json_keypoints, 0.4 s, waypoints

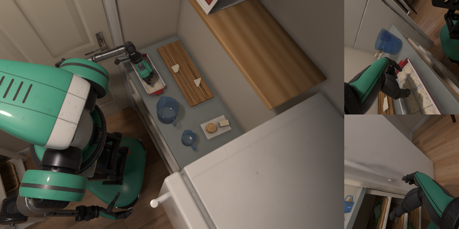R 186 -235 767, 68 73 -11, 66 -67 -36, 96, tips 15 -12 123, 21 106 124, 4 106 125, -13 107 122, -28 104 102. L 215 463 908, 23 17 -96, -54 84 2, 39, tips 15 -10 125, 15 -84 126, 6 -43 74, -9 -41 65, -21 -40 59. Base. Camera 348 -225 2089, 3 37 -93, 99 9 7
{"right": {"points": [104.5, -322.2, 779.9, 147.8, -196.3, 787.1, 223.9, -273.6, 745.9], "thumb": [15.0, -12.1, 123.1], "index": [21.1, 105.7, 124.2], "middle": [4.0, 106.3, 125.3], "ring": [-12.5, 106.7, 121.6], "little": [-28.1, 104.4, 102.2]}, "left": {"points": [187.3, 442.0, 1022.7, 199.1, 487.4, 908.4, 231.2, 437.8, 907.2], "thumb": [14.8, -9.8, 124.7], "index": [15.2, -84.4, 125.9], "middle": [6.4, -43.5, 73.7], "ring": [-9.5, -41.0, 64.9], "little": [-21.1, -39.5, 58.7]}, "base": [0.0, 0.0, 0.000]}

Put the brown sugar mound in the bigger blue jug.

{"right": {"points": [104.6, -321.6, 780.9, 147.9, -195.8, 788.0, 224.0, -273.1, 746.8], "thumb": [14.9, -12.0, 123.1]}, "left": {"points": [188.1, 442.1, 1030.3, 199.9, 487.5, 916.0, 231.9, 437.8, 914.8], "thumb": [15.2, -10.2, 124.7], "index": [15.3, -84.1, 125.9], "middle": [6.4, -43.6, 74.1], "ring": [-9.5, -41.0, 65.8], "little": [-20.9, -39.6, 58.8]}, "base": [0.1, -0.4, 0.000]}
